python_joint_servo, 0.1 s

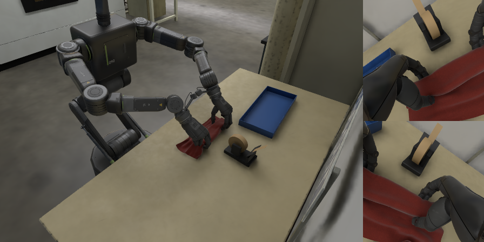R joints 85 19 -85 64 52 -54 58, 696 -71 826, 5 15 -99, 100 -1 5, 42, tips 15 12 125, 24 68 126, 8 69 126, -11 43 56, -22 42 51. L joints 85 21 -85 64 55 -54 55, 695 82 826, 3 -15 -99, -100 0 -3, 42, tips 15 -12 125, 24 -69 126, 7 -70 126, -10 -43 56, -22 -42 51. Torso joints 223. Base. Camera 1105 -717 1592, -48 60 -64, 78 63 0
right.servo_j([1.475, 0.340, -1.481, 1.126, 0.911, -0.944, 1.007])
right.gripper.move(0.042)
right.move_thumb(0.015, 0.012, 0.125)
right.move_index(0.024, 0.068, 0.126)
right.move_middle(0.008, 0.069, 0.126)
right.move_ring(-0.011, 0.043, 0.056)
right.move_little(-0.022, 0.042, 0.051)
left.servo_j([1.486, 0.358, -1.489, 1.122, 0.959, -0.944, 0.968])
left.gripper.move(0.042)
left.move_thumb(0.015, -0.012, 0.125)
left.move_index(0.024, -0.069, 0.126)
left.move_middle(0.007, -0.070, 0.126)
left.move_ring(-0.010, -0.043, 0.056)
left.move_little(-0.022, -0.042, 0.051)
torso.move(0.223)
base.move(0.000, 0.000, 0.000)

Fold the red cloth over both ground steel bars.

right.servo_j([1.476, 0.340, -1.479, 1.125, 0.914, -0.944, 1.003])
right.gripper.move(0.027)
right.move_thumb(0.019, 0.059, 0.110)
right.move_index(0.020, 0.043, 0.118)
right.move_middle(0.006, 0.045, 0.116)
right.move_ring(-0.011, 0.044, 0.055)
left.servo_j([1.489, 0.359, -1.487, 1.123, 0.962, -0.948, 0.966])
left.gripper.move(0.027)
left.move_thumb(0.019, -0.059, 0.110)
left.move_index(0.021, -0.044, 0.118)
left.move_middle(0.005, -0.046, 0.117)
left.move_ring(-0.011, -0.043, 0.056)
left.move_little(-0.021, -0.041, 0.051)
